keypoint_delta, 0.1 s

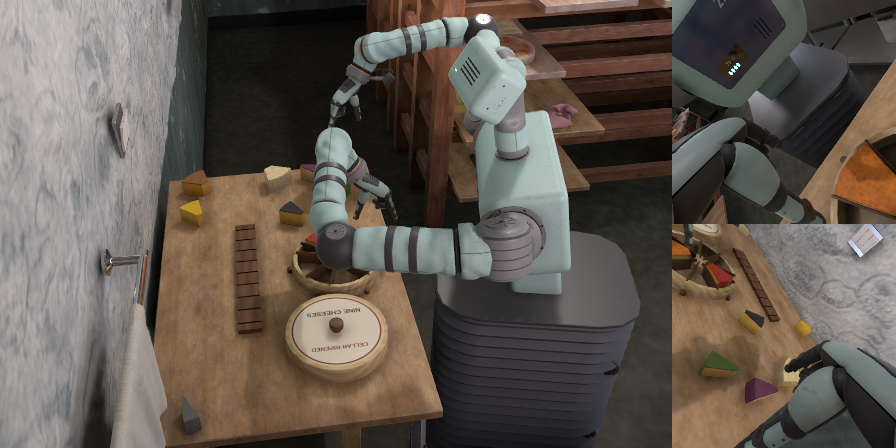R 4 904 1568, 0 100 0, -84 0 -54, 55, tips 13 -7 104, 13 85 105, 5 36 62. L 75 967 1241, 0 100 -1, -100 0 7, 55, tips 13 7 104, 13 -85 105, 5 -37 62. Base. Camera 1098, -1 62 78, 100 2 0

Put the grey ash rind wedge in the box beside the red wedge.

R501499499504500503496500498t500500501i500500500m500500500 L498499495505501500496501503t500500500i500500500m500500500
